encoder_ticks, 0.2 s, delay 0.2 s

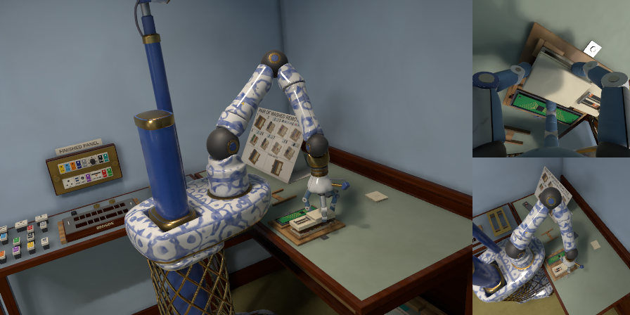R joints -8 45 -50 136 73 33 85, 310 -192 54, 0 -2 -100, -99 13 0, 63, tips 0 -39 146, 34 20 146, -35 20 146. Torso joints 583. Base. Camera -574 -1138 760, 48 81 -34, 83 -55 -13
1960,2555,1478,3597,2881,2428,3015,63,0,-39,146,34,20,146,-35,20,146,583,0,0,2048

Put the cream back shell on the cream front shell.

1969,2562,1487,3595,2890,2424,3001,49,0,-31,145,23,14,144,-23,15,143,583,0,0,2048
